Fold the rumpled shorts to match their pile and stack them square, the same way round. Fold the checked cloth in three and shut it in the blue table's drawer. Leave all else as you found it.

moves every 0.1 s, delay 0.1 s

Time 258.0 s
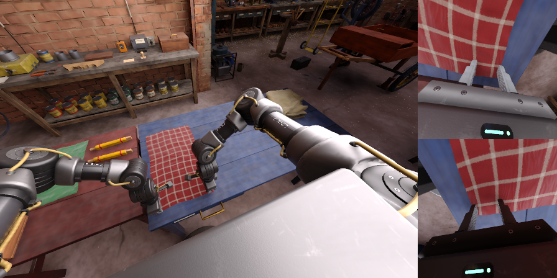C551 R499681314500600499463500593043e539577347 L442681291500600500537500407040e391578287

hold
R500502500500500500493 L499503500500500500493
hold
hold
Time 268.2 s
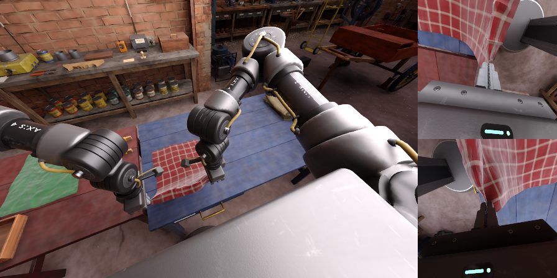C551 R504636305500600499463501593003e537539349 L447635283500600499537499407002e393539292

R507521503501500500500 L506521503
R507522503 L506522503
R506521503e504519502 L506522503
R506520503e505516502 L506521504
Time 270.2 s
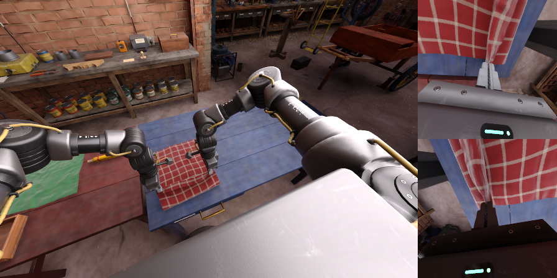C551 R502664327508597479464523591003e546563351 L444665304508597478536477410002e395564293

R494514513495500498500 L495514513495500498500
R495515513495500499500 L495514513495500498500
R495515513495500498500 L495516513495500498500
R496515512495500498500 L496516512495500498500
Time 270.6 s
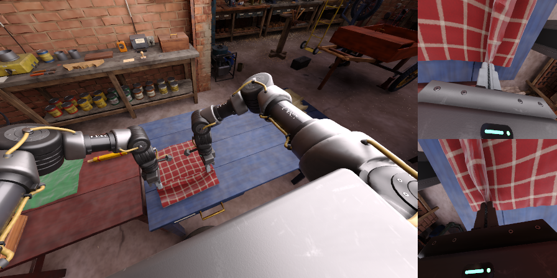C551 R500671332511595472465530589003e541567349 L442671310511595470535468412002e400568294

R495514510495500498500 L496514510496500498500
R496513509496500498500 L496513508496500499500
R497510506497500499500 L497510507497500499500
R498507505498500499500 L498508505497500499500
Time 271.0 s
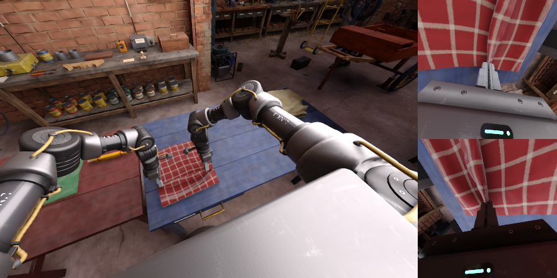C551 R498676336513593465466537586002e535572347 L440677314514592464534462414002e407573296

R500505503
hold
hold
hold
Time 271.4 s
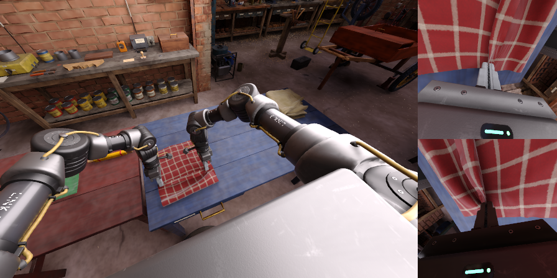C551 R498677337514593465466538586002e533573346 L440677314514592464534461414002e408574296

hold
R499498503500500500512 L499499504500500500513
R497497508500500500526 L497498508500500500526
R495498513 L495498513
R493499517499500500525 L493499517500500500517
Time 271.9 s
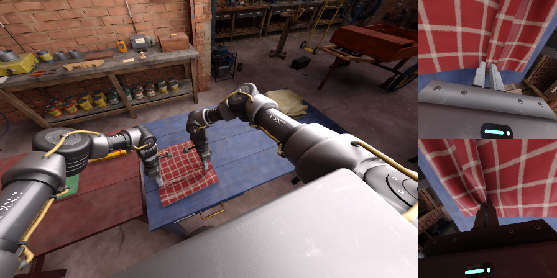C551 R497677339514593465466538586017e531572345 L439677317514592464534461414026e410574297

R492499520 L492499520
R491499522500500500506 L491499522500500500505
R491497523 L491497523
R491494523 L491495523
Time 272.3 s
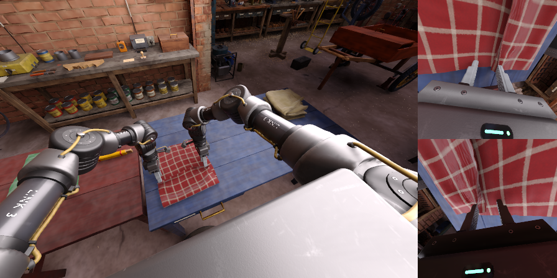C552 R493676349514592464466538586041e523573342 L435676326514592463534461415041e421575299

R491491523 L492493522
R492490520 L495492517
R495493512 L497495509
L498499502500500500503
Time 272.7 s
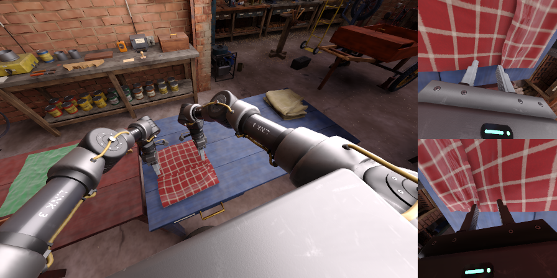C551 R490672357513592464466538586041e514574337 L433673333514592463534461414041e430578300

R499500500
hold
R500500500
hold
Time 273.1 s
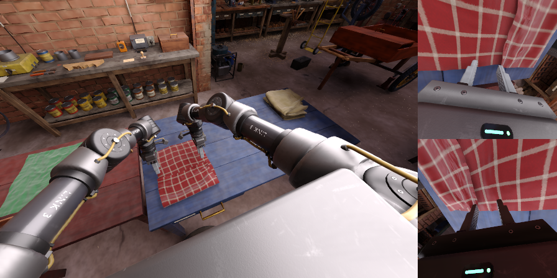C551 R490672357514592464466538586041e514575337 L433674333514592463534461415044e430578300

hold
R498497505502500501500 L499497504502500501500
R496495511504500501503 L497493510504500502500
R494491517507500502500 L494490516507499503500
R492489521509500503500 L493488520509499503500
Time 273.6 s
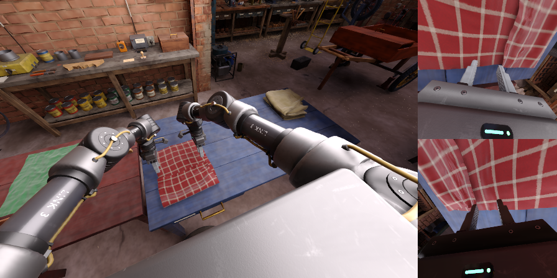C551 R488670361512594469465533588045e514573338 L431671337512594469535466413044e429575301

R490486527510500504500 L491486524510500504500
R489486529511499504500 L490484526511500505500
R488485530511499504500 L490484528512500505500
R488485530511500505500 L489483528512500505503
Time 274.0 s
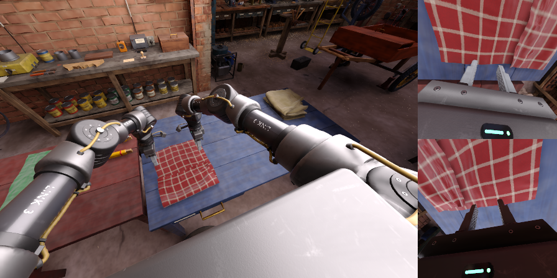C551 R485665371507598482463519591044e515567340 L428666346507598482537480409044e423569302

R489486527511500505500 L491485525511500504500
R491487525510500504500 L491485523510500504500
R493490519508500503500 L494489518508500503500
R495493513505500502500 L496492513505500502500
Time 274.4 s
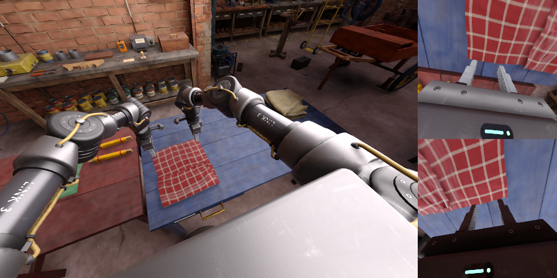C551 R480659383501600498463502593044e517563341 L424659357500600498537498407047e420564302

R497496507503500501500 L497496506503500501500
R498498503
hold
hold
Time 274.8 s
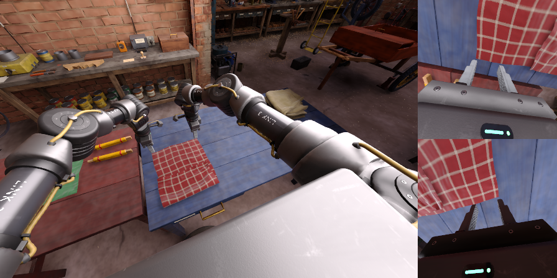C551 R479658385500600500463500593044e517563341 L423658359499600501537501407047e419563302

R500501500 L501501500
R500505500e499508499 L501505500e502503501
R500513499e499516499 L501513500e501511501
R500521499e499522499 L500521500e501519500
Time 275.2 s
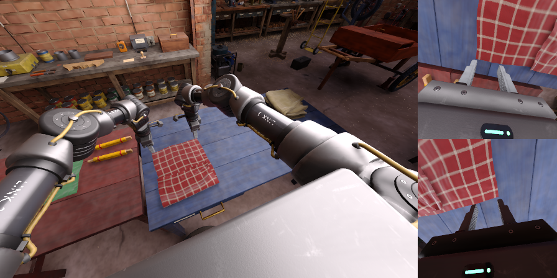C551 R479659385500600501463499593044e517564341 L423659359499600500537501407047e419563302

R500525500e498524499 L499524500e502523500
R500523500e498522499 L499523500e502522500
R501518500e500518500 L500518500e500518500
R501509500e502510502 L500509500e497511500
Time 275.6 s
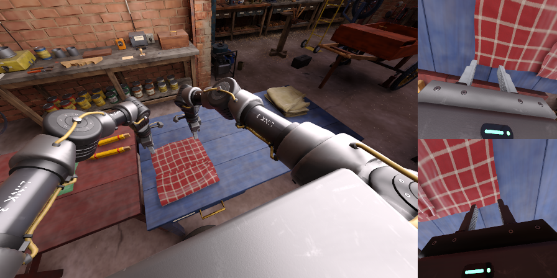C552 R479661385500600500462500593044e517565340 L423661359499600500537501407047e420564302

Re502503502 Le496503501
hold
hold
hold
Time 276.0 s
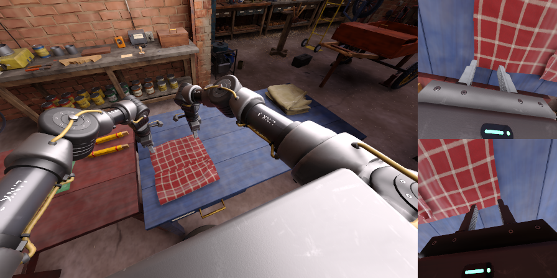C551 R479659385500600500463500593044e517564341 L423658359499600501537501407047e419562302

R499504500 L501504499
R499507500 L501508499
R499511500 L500512500499500500500
R499514501 L500515500
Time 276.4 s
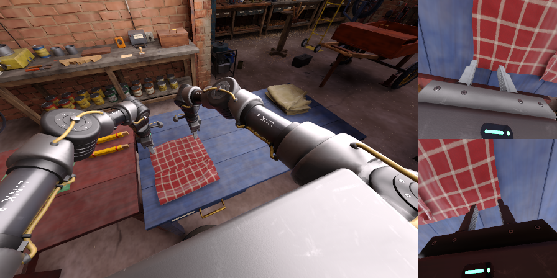C551 R479661385500600500463500593044e516566340 L423661359499600500537501407047e421565302

R498517501 L500517500
R499517500 L500517499
R500514500 L500514499
R500509500 L500509500
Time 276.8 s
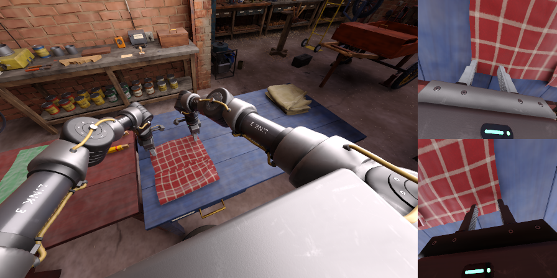C551 R479668385500600500462500593044e512573336 L423668359499600499537500407047e426572301

R500505500 L500504501
L500503500500500500497
hold
hold
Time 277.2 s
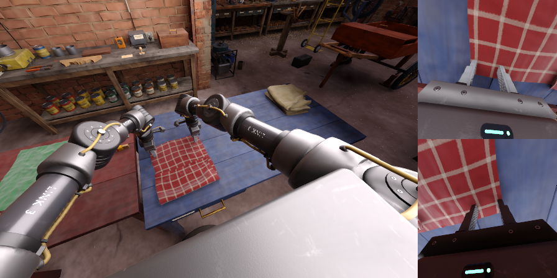C551 R478669386500600501463499593044e511575335 L423669359499600500537500407046e426573302

L500503500499500499490
hold
L500503499500500500510
hold
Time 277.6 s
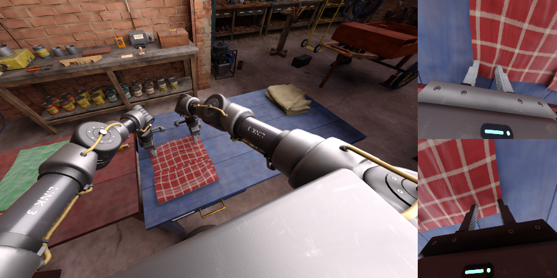C551 R478669385500600501463499593044e510575335 L423669360500600500538500407036e426573302

hold
hold
R500503500499500500495 L500503499499500500493
hold
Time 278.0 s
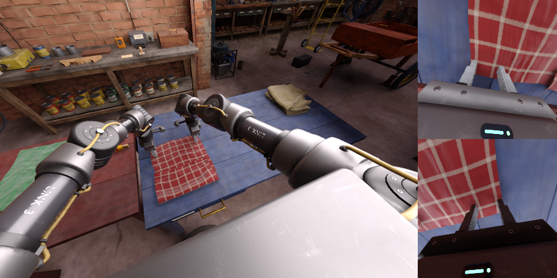C551 R478669385500600500463500593044e510575335 L423669359500600500538500407046e426573302

hold
hold
hold
hold
R500503500500500500493 L500503499499500500494
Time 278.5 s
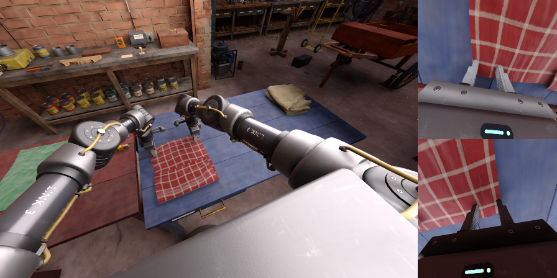C551 R478669386500600500463500593040e510575335 L423669360499600500538500407039e426573302

hold
hold
hold
R501503499499500500493 L500503499500500499493
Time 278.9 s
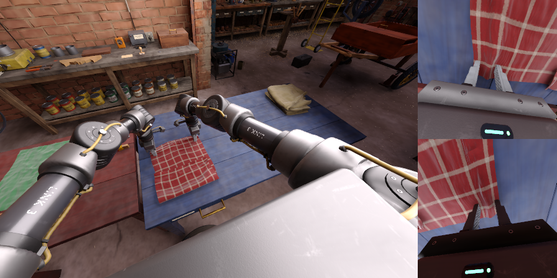C551 R478669386500600500463500593033e510575335 L423669360499600500538500407033e427573302

hold
hold
hold
R500503500500500499493 L500503499499500500493
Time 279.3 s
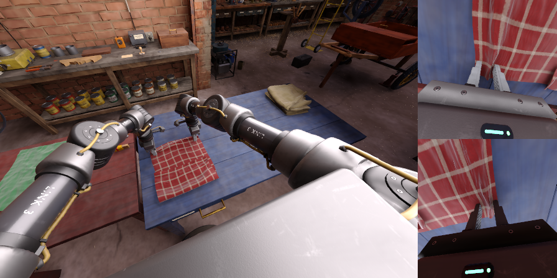C551 R478669386500600500463500593020e510575335 L423669360500600500538500407021e426573302

hold
hold
hold
R501503499500499500494 L500503499500500500493
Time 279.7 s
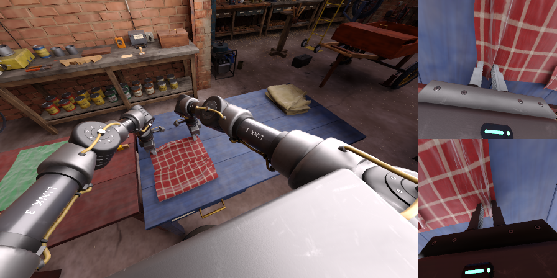C551 R478669386501600500463500593019e509575334 L423669360500600500538500407020e427573302

hold
R501503499499500500500 L500503499499500500500
hold
hold
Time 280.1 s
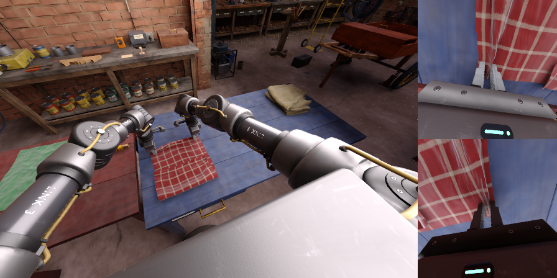C551 R478669386500600500463500593014e510575335 L423669360500600500538500407013e427573302

hold
R501503500500500500495 L500503499500500500495
hold
L500503499499500500495
R501503499499500500497
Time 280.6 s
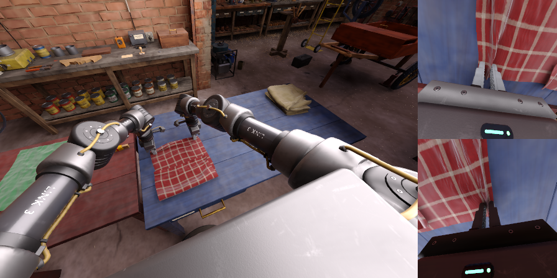C551 R478669386500600501463499593008e510575335 L423669360500600500538500407009e427573302

hold
R500503499499500499506
R500503499500500499495
hold
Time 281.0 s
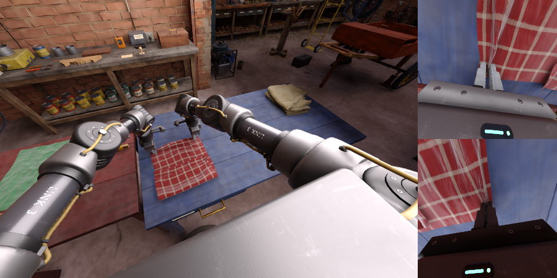C551 R478669386501600500463500593003e509576334 L423669359500600500538500407009e427573302

R501503500
hold
hold
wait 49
R502500499 L500499498500500500500
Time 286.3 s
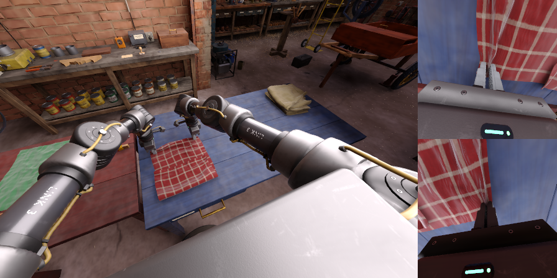C551 R478669386500600501462500593002e510575335 L423669360500600500538500407009e427573302

R502495498500500500500 L500494497
R503488497 L501488497501500500495
R503482495501500501500 L503482496502500500500
R505478493502500501500 L503478493502500501500
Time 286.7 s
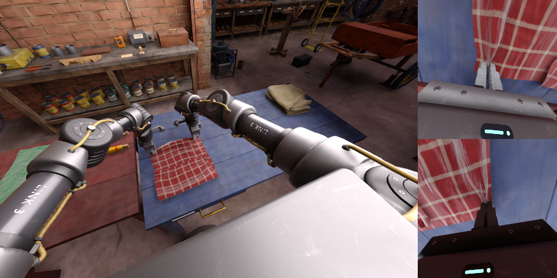C552 R480665384500600501463499593002e517569340 L424664358499600501538501407003e419567301

R505478491502500501500 L504478492502500501500
R506480491502500501500 L505480491502500501500
R506482490502500501500 L505483490502500501500
R506484489502500501500 L505484489502500501500
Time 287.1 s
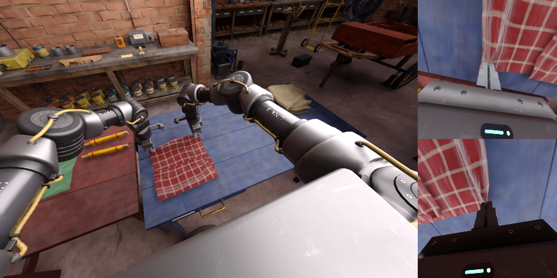C551 R482656380499600505463495593002e529560347 L426656354498600504538505407003e409558299

R506486487502500501500 L506485487502500501500e483484494
R507487485502500501500 L506487484503500500500e481483494
R507487483502500501500 L507488482503500501500e482487494
R507487482502500501500 L507488481502500501500e485490494
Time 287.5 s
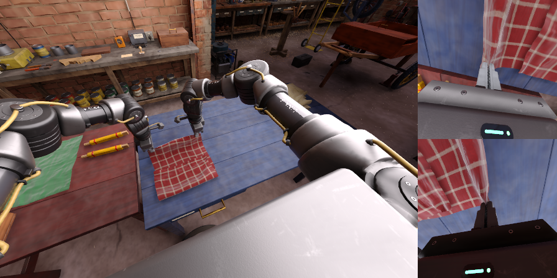C552 R484651375497600508463492592002e538555350 L428651349497600508538509408003e401552297

R508490480502500501500 L508489480502500501500e486492494
R508490480503500501500 L508490480502500501500e487490495
R509493478503500501500 L509493478502500501500
R508493479502500501500 L508493480502500501500
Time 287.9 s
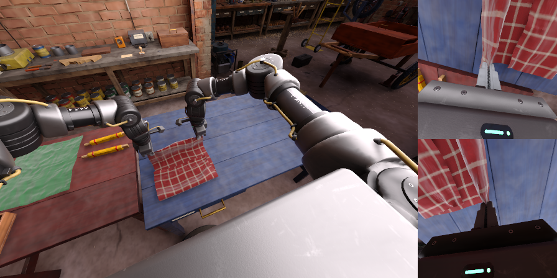C552 R487647367496599512463487592002e546552351 L431647341495599512537513408003e396549294

R508497479502500501500 L508497480502500501500
R507499480503500501500 L508499480503500501500
R508501480503500501500e507499501 L508501480503500501500
R508503480503500501500e506500501 L508503480503500501500
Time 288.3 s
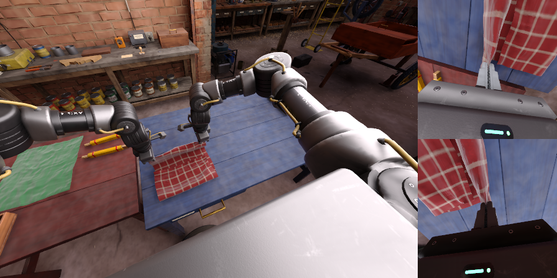C551 R491646357494598516463483591002e550552352 L435646331493598516537517409003e394548293

R508504480503500502500e505502500 L508504480504500502500
R508506479504500502500 L508506479504500502500
R509507480504500501500 L508507480503500501500
R508507481503500501500 L508507481503500501500
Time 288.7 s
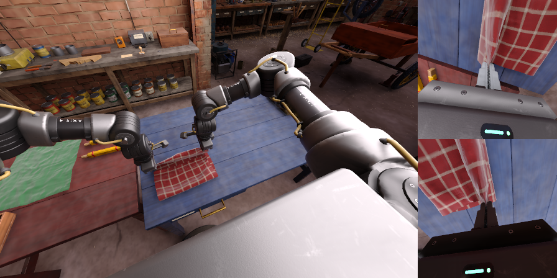C551 R495647349492597522464477590002e551552352 L438647323491597521537523410003e394550293

R507508481503500501500 L508508480503500502500e509505505
R507509481503500501500 L508509481503500502500e510506506
R508510482503500501500 L507509482503500501500e508507504
R507511483503500501500 L506511483503500501500
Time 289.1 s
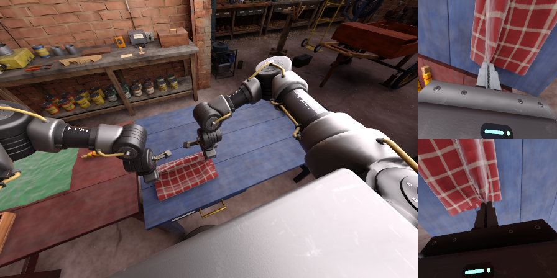C552 R498651341490596526464472589002e550556352 L442651315489596526536528411003e397553295

R506511483503499501500 L506512483503500501500
R506514484503500501500 L506514483503500501500
R507515485502500501500 L507514485502500501500
R506515486502500501500 L506515487502500501500
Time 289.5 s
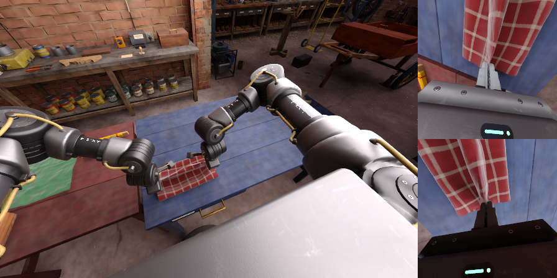C551 R500656335489595529465469588002e548563351 L444656309488595529536532412003e402559297

R505514487502500501500 L505514488502500501500
R503511491502500501500 L504511490502500501500
R503508493 L502508493
R502504496 L501505496
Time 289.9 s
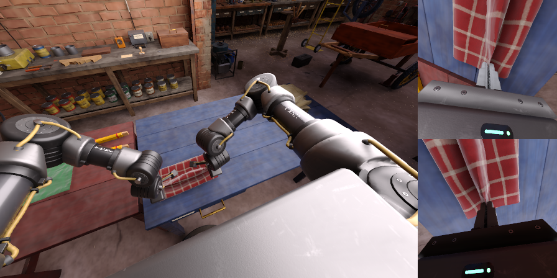C551 R502662330487594532465466587002e546568350 L446662304487594532536534413003e406565298

hold
hold
hold
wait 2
R501499497501500500512e493496500 L502499497500500500512e506496504
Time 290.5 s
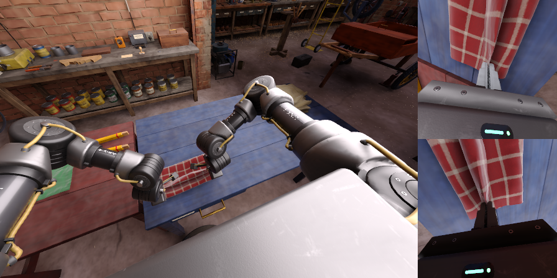C551 R502662330487594532465466587002e545568350 L446662304487594532536534413003e406565298

R503499493501500500525e488493499 L503498493500500500525e511494506
R505499487e484494498 L505498487e516495507
R507499484500500500528e482495497 L506499483500500500515e521495506
R508499480e478497495 L508499480e525496508
